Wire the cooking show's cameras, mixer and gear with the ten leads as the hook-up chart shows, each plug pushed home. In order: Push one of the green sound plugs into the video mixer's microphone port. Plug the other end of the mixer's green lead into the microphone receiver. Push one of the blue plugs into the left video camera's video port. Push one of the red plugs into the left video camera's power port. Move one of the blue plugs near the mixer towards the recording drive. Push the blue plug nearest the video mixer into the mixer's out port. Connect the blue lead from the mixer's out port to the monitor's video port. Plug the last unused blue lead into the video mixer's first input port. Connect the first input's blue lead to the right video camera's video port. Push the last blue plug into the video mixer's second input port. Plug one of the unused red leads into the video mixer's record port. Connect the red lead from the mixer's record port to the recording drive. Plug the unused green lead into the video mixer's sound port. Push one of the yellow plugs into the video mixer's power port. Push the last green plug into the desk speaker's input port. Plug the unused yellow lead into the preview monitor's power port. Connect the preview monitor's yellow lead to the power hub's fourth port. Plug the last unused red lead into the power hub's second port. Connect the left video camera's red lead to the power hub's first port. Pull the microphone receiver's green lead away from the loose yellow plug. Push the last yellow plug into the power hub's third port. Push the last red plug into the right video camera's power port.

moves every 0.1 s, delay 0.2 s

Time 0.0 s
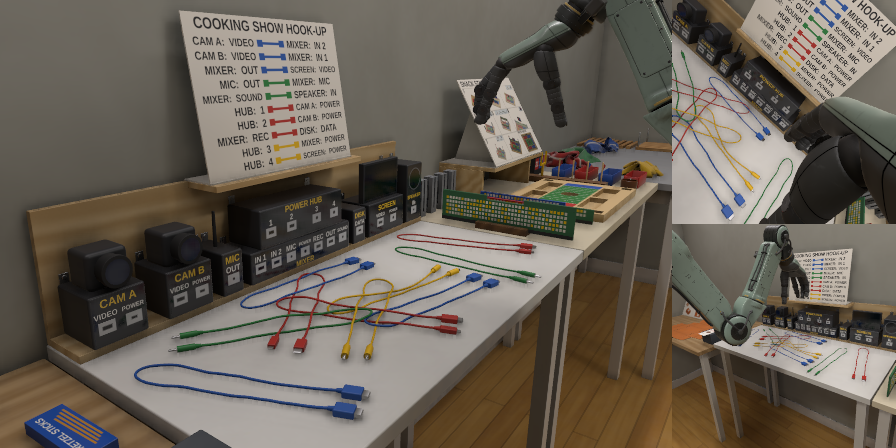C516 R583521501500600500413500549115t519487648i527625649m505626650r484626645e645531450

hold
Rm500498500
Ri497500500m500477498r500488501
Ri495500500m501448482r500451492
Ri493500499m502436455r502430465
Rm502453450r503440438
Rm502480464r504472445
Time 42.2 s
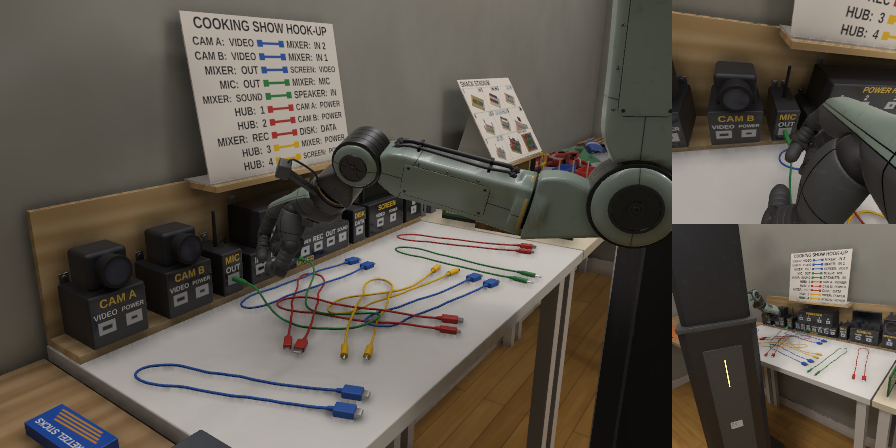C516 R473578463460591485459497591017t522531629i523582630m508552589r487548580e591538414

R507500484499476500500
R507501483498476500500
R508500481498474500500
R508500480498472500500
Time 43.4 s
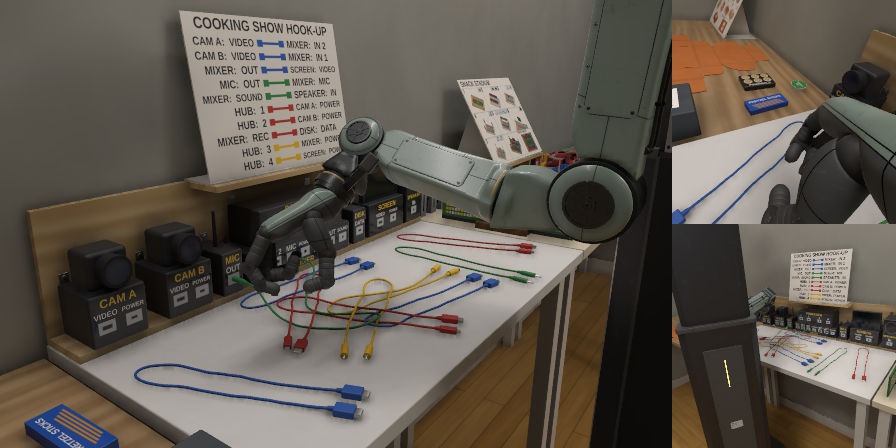C516 R486578434508590457401500484017t522531629i523582630m508552589r487548580e582538418

R510508475499467497500
R510513475499467498500
R510517474500468498500
R510520474500468498500
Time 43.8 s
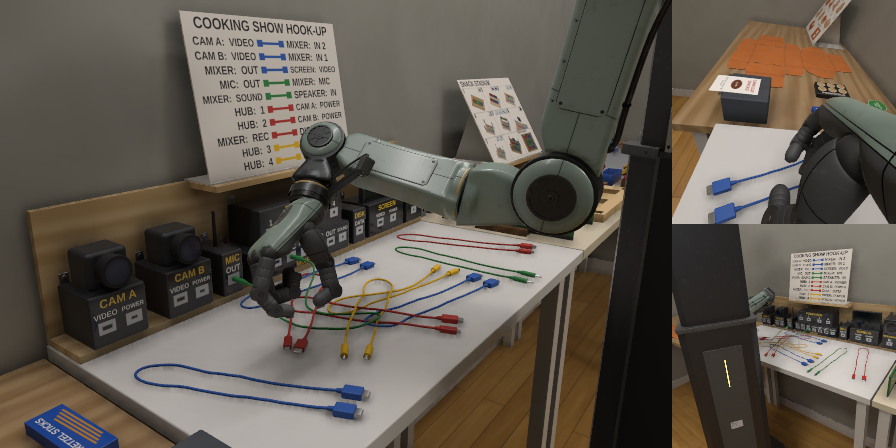C516 R492581423530589466422502438017t522531629i523582630m508552589r487548580e572537424

R510521474500468498500
R510521474501468498500
R509521476501471499500
R508521480500476499500
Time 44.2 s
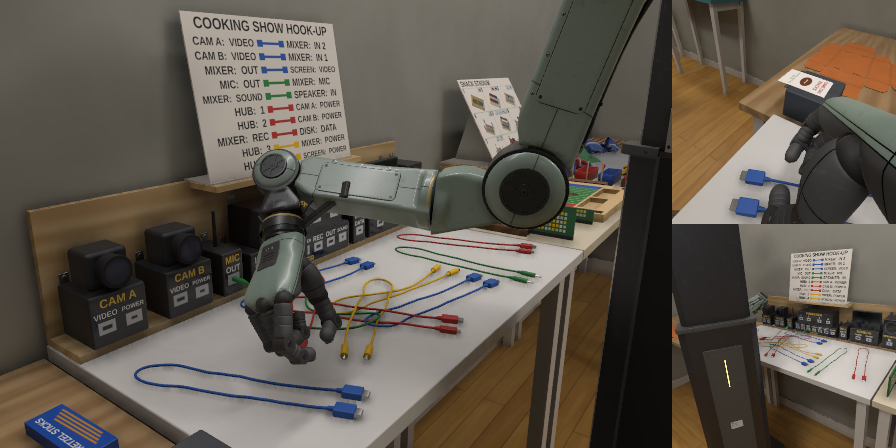C516 R497590412544589486461504408017t522531629i523582630m508552589r487548580e562535424

R506517487500484499500
R503511494500492500500
R502506498500497501500
hold
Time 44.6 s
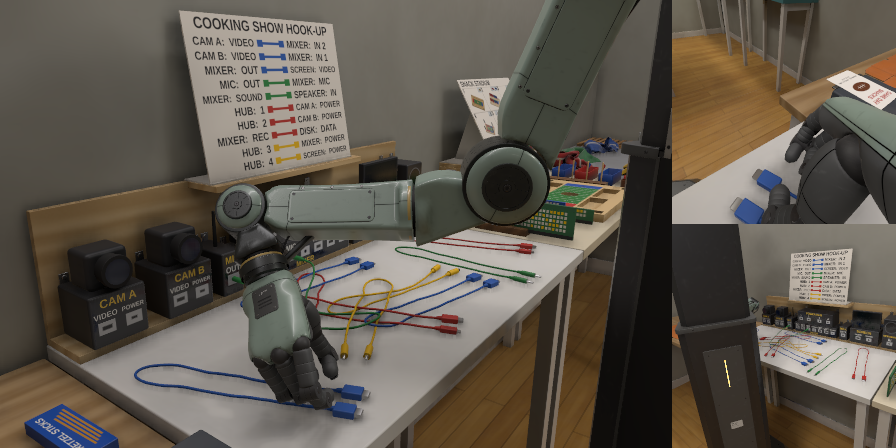C516 R500598405548588501493506400017t522531629i523582630m508552589r487548580e554533422

R500500500500500500500
hold
hold
R501503500
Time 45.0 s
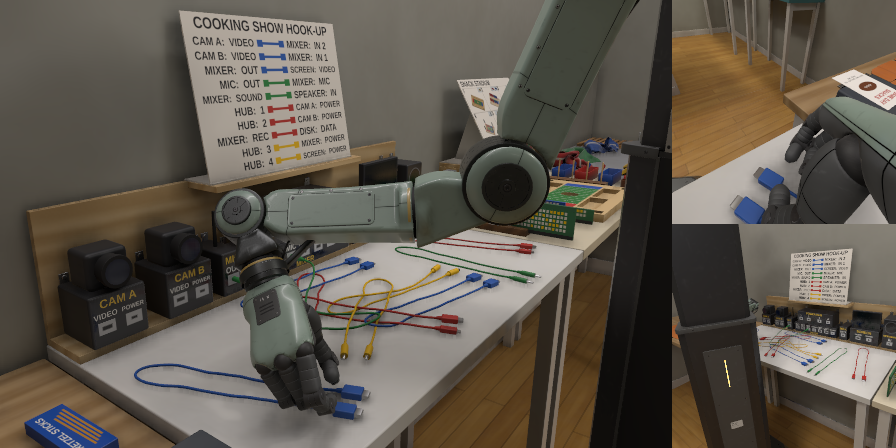C516 R500599405548588502495506400017t522531629i523582630m508552589r487548580e553533421

R504507500
R505510499
R504512497
R502509493
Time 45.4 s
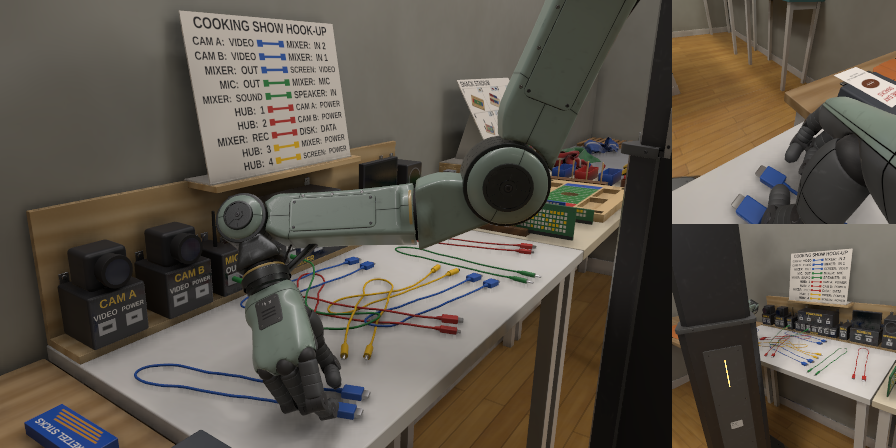C516 R501601405548588502494505400017t522531629i523582630m508552589r487548580e554533421

R498504490
R498502492
R499502498
R501502503
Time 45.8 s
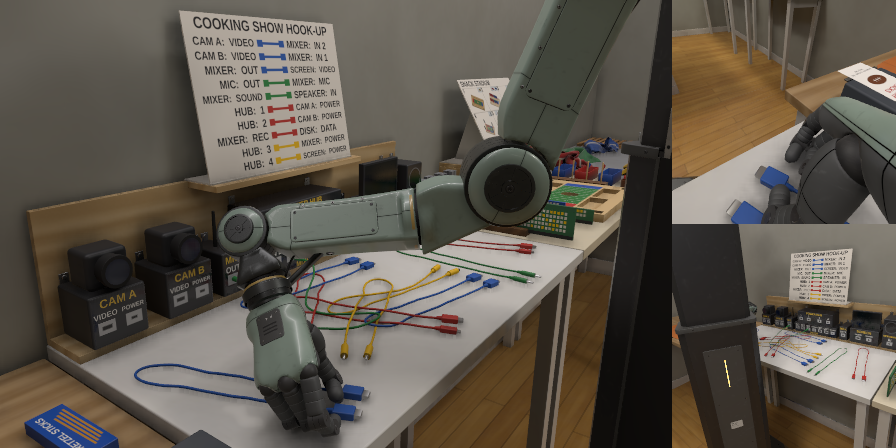C516 R502604402548588502495506400017t522531629i523582630m508552589r487548580e554533420

R501502504
R501501503
hold
R500500500
